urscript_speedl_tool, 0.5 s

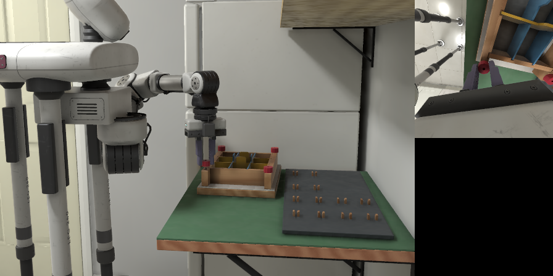R -7 324 1402, 0 100 0, 96 0 27, 24. Base. Camera 1303, 0 18 98, 100 1 0

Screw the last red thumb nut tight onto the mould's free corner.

speedl(in_tool([0.000, 0.000, 0.016, 0.00, 0.00, 0.00]), a=5)
rq_move(214)
set_base([0.000, 0.000, 0.000])
